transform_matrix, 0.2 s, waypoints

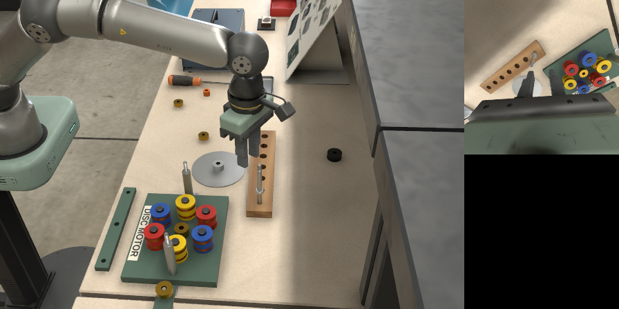R 660 -191 164, 0 0 -100, -52 -86 0, 28. Camera 726 -933 782, -10 76 -64, 99 10 -4
matrix: 0.857 -0.515 -0.002 0.660 -0.515 -0.857 0.005 -0.191 -0.004 -0.003 -1.000 0.164; gripper: 0.028

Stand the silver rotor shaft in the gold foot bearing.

matrix: 0.863 -0.506 0.004 0.679 -0.506 -0.863 0.001 -0.181 0.003 -0.003 -1.000 0.161
